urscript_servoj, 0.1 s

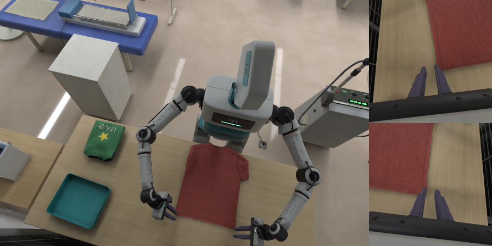R joints 67 37 -73 62 -79 64 -77, 612 -178 823, 15 52 -84, 98 0 18, 24. L joints 71 37 -80 63 -75 61 -77, 613 169 822, 15 -52 -84, -98 0 -18, 24. Torso joints 348. Base. Camera 680 -133 2100, -45 -9 -89, -25 97 2
servoj([1.1773, 0.6491, -1.2824, 1.0878, -1.3853, 1.1192, -1.3485]) # right
rq_move(207) # right
servoj([1.2382, 0.6454, -1.4044, 1.0921, -1.3109, 1.0629, -1.3377]) # left
rq_move(208) # left
set_torso([0.348])
set_base([0.000, 0.000, 0.0000])

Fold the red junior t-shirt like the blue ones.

servoj([1.2206, 0.7210, -1.3115, 1.2512, -1.4590, 1.0752, -1.2365]) # right
rq_move(195) # right
servoj([1.2871, 0.7204, -1.4319, 1.2616, -1.3981, 1.0126, -1.2201]) # left
rq_move(196) # left
